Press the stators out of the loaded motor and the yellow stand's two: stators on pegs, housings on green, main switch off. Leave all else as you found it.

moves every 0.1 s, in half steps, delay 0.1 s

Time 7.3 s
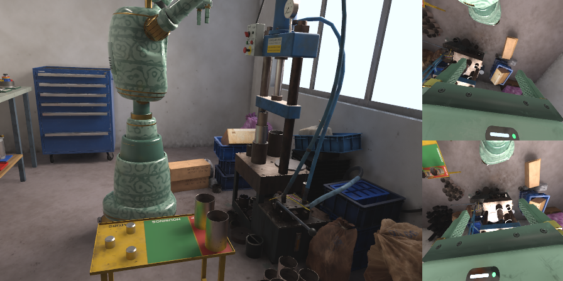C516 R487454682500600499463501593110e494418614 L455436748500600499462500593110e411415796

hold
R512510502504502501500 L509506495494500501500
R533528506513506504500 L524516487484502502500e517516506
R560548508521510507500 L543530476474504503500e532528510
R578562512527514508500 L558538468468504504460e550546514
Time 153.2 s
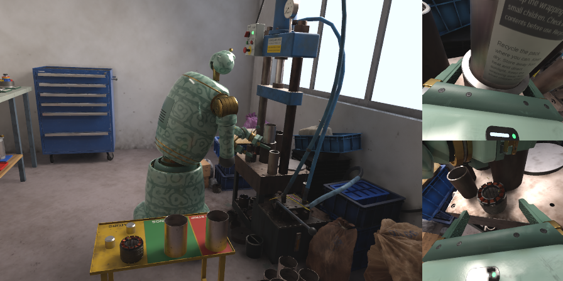C516 R570655723571550549557500418110e529632624 L616642730589531466465500406110e502606775

L428476532497496506500e432482535
L420468535493494509500
L435452525489492510500
L461438507489492510500
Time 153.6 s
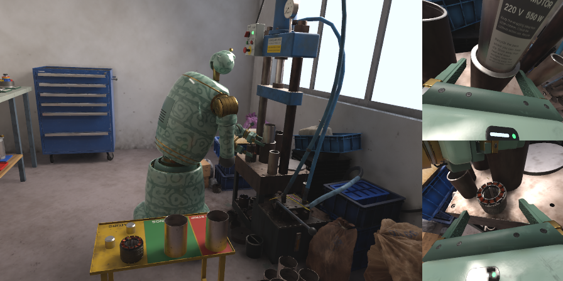C516 R570655723571550549557500418110e529632624 L604637735589533468468496405110e490603781

L477418497498494498500
L481404496508496487500
L486416498510498485500
L492436497507498489500
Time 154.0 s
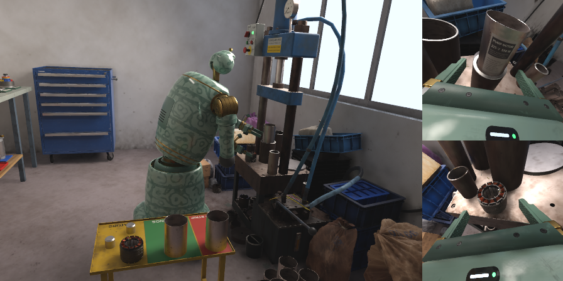C516 R570655723571550549557500418110e529632624 L598621735591532472472495404110e484598786

L496464499503500494500
hold
hold
hold
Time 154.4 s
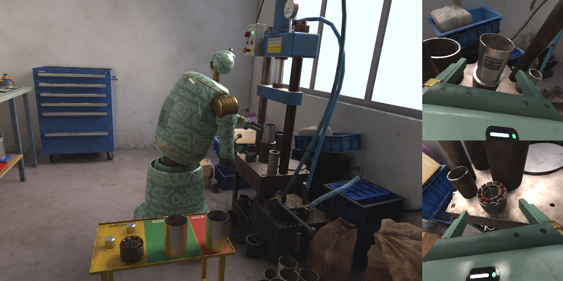C516 R570655723571550549557500418110e529632624 L597612735592528473472499404110e483596787

hold
R518510512 L521506491502498500500
R538524525 L546512484
R553536535 L564518477
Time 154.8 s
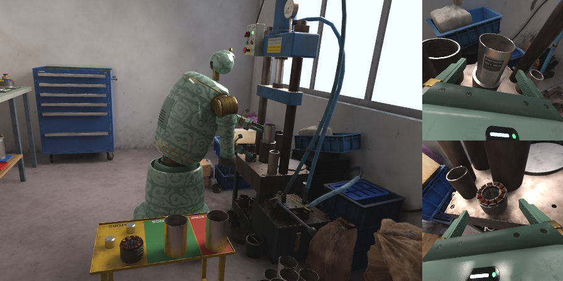C516 R572656725571550549557500418110e530632625 L600613734593528474473500404110e485597786

R556538539500498500492 L568520477
R551534534 L560518480e554528467
R540526525 L549512486e540522470
R520512515 L525506493500498498500e522510483
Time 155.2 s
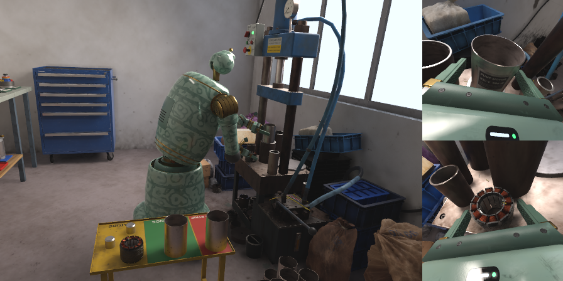C516 R584664732571550549557500418102e538628633 L613618730592528474473500404110e497602780

R505502505500498500460 L508500497500498498460e507502493
R500500500500498500460 L500498500500500500460e502502500
R498498500500500500460 L500498500500500500460e500500502
R498498500500500500490 L498498500500500500490e500498500
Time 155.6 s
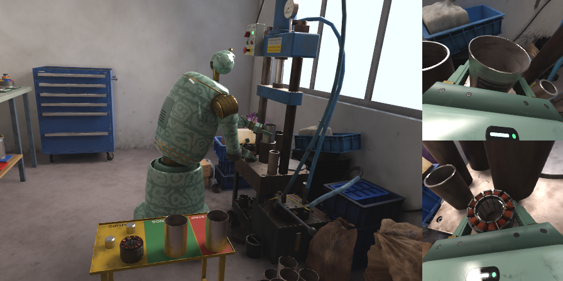C516 R585665734571550550558500418077e540627635 L615618729593527475474500404083e500604778

R500498500500500500490 L498498500502500500490
R500498500500500500490 L500498498502500500490
hold
L500498500500500500500
hold
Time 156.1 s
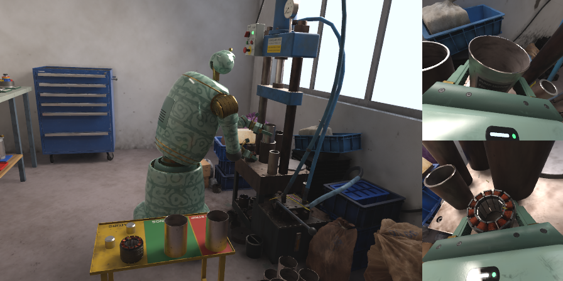C516 R585665734571550550557500418078e540627635 L615618729593527475474500404084e500603778

hold
R500474498 L498472500
R499448490 L490446499
R494422469 L457436496
R486412439502502498500 L421446494500498500500
